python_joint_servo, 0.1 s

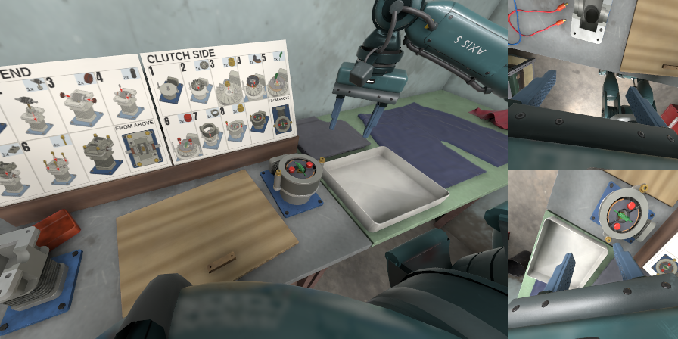R joints 100 76 -78 111 -79 109 85, 377 -368 1071, -1 1 -100, 74 68 0, 60. L joints 130 78 -94 124 -63 114 -129, 299 330 1127, 0 0 -100, 0 -100 0, 110. Torso joints 380. Base. Camera 105 -30 1311, 66 -27 -70, -37 -93 0
right.servo_j([1.749, 1.325, -1.361, 1.938, -1.370, 1.909, 1.481])
right.gripper.move(0.060)
left.servo_j([2.263, 1.369, -1.642, 2.157, -1.093, 1.985, -2.254])
left.gripper.move(0.110)
torso.move(0.380)
base.move(0.000, 0.000, 0.000)

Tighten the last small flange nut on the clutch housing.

right.servo_j([1.751, 1.328, -1.358, 1.941, -1.365, 1.916, 1.483])
